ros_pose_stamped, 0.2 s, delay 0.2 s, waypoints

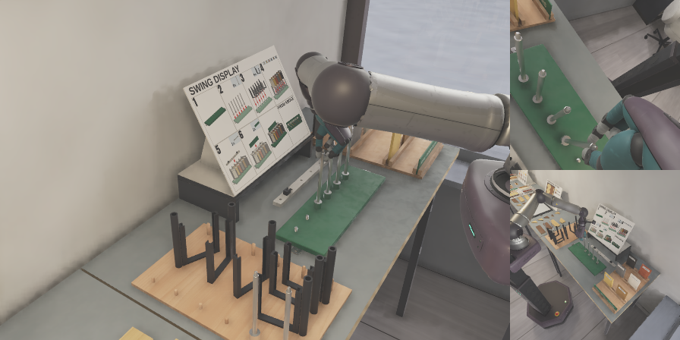R 430 -280 172, 30 -1 -95, -95 0 -30, 0, tips 16 35 124, 16 55 125, 6 45 62, -10 43 56, -22 42 51. Base. Camera 393 773 773, 17 -83 -53, -98 -21 1
pose: {position: {x: 0.4303, y: -0.2801, z: 0.1720}, orientation: {x: -0.696, y: 0.701, z: -0.114, w: 0.104}}
gripper: {position: 0.0000}
thumb: {thumb_x: 0.0158, thumb_y: 0.0350, thumb_z: 0.1244}
index: {index_x: 0.0161, index_y: 0.0552, index_z: 0.1250}
middle: {middle_x: 0.0063, middle_y: 0.0448, middle_z: 0.0622}
ring: {ring_x: -0.0103, ring_y: 0.0427, ring_z: 0.0556}
little: {little_x: -0.0219, little_y: 0.0418, little_z: 0.0509}
base: {forward: 0.0000, left: 0.0000, turn_left: 0.000}

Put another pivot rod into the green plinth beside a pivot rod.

pose: {position: {x: 0.4326, y: -0.2794, z: 0.1721}, orientation: {x: -0.484, y: 0.861, z: -0.135, w: 0.078}}
gripper: {position: 0.0002}
thumb: {thumb_x: 0.0186, thumb_y: 0.0525, thumb_z: 0.1184}
index: {index_x: 0.0189, index_y: 0.0411, index_z: 0.1195}
middle: {middle_x: 0.0063, middle_y: 0.0449, middle_z: 0.0622}
ring: {ring_x: -0.0105, ring_y: 0.0425, ring_z: 0.0557}
little: {little_x: -0.0211, little_y: 0.0409, little_z: 0.0516}
base: {forward: -0.0001, left: 0.0000, turn_left: 0.001}
